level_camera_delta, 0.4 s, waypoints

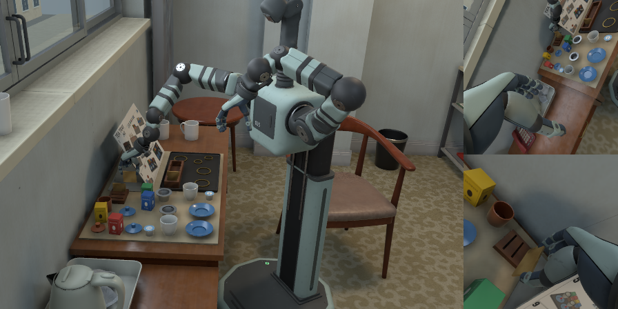R -390 927 1774, 1 100 0, -100 1 1, 33, tips 12 8 105, 13 71 105, 6 36 55, -9 35 49. L 37 536 1352, 17 98 -6, 92 -18 -35, 70, tips 13 2 105, 17 -81 105, 3 -81 105, -11 -81 102. Base. Camera 1678, 2 42 91, 100 -4 0

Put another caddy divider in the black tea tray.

R587491551500500495485t500516498i501485499m500501498r500501498 L500500500500500500501t500501500i500500500m500500500r500500500 B500500500
